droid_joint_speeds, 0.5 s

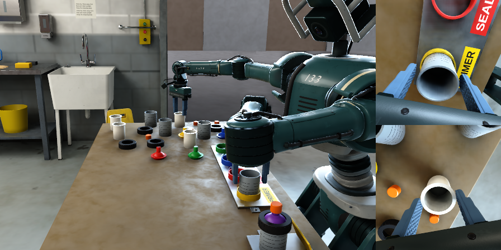R joints 89 72 -94 42 -86 86 -65, 416 -681 74, 0 1 -100, 58 -82 -1, 57. L joints 86 20 -94 131 -97 88 20, 258 29 61, 0 0 -100, -100 2 0, 73. Torso joints 389. Base. Camera 509 903 490, -8 -95 -29, -100 8 1

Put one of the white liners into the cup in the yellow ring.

[0.11, 0.08, 0.02, 0.21, -0.07, 0.10, 0.13, 0.50, 0.07, 0.05, 0.12, 0.05, 0.10, 0.02, 0.00, 0.26, 0.000, 0.000, 0.000, 0.000]
